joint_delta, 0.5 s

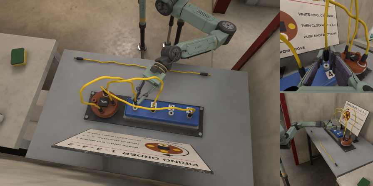R joints -51 92 72 116 129 36 -47, 835 -202 167, 75 -64 -17, -64 -76 0, 15. Torso joints 530. Base. Camera 1116 -191 922, -38 0 -93, 6 100 -2

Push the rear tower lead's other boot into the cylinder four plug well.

R512486507494521500497485 B500500500
